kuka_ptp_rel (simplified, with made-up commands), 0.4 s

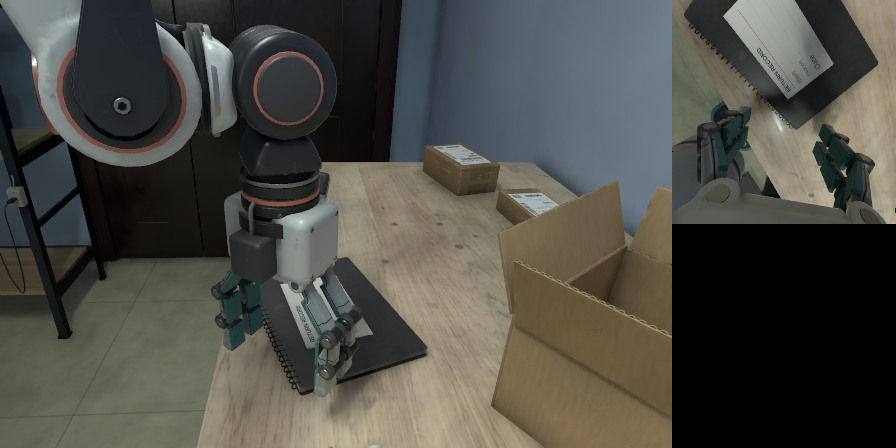R joints 85 27 159 0 90 -38, 71 -426 46, 0 0 -100, -72 -69 0, 96. Torso joints 139. Camera -274 -381 356, 86 -23 -45, -25 -97 2

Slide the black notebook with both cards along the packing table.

PTP_REL {A1 -0.12, A2 2.41, A3 2.45, A4 0.00, A5 0.01, A6 0.12}
